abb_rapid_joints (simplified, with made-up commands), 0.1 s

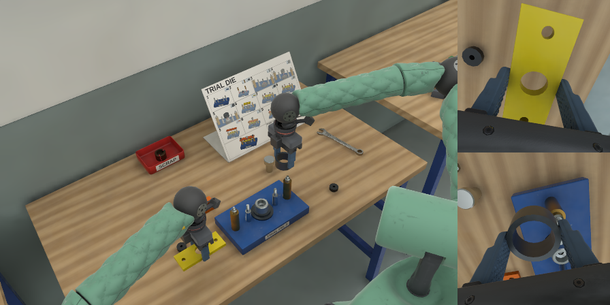R joints 117 35 -103 114 111 -84 -24, 659 -45 184, 1 0 -100, -99 -17 -1, 57. L joints 104 73 -93 137 -80 94 -16, 521 318 99, 0 0 -100, -98 -17 1, 56. Torso joints 498. Base. Camera -199 479 1147, 68 -27 -68, -42 -91 -7
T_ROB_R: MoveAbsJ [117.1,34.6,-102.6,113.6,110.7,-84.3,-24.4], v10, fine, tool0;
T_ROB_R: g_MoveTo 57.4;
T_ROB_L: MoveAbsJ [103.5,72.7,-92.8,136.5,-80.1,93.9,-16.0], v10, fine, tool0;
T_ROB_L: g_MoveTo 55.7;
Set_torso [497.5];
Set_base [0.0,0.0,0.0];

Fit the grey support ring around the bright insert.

T_ROB_R: MoveAbsJ [117.2,30.3,-101.6,114.2,111.6,-83.1,-19.8], v300, fine, tool0;
T_ROB_R: g_MoveTo 47.5;
T_ROB_L: MoveAbsJ [103.7,72.7,-92.7,136.5,-79.9,94.0,-15.9], v20, fine, tool0;
T_ROB_L: g_MoveTo 45.5;
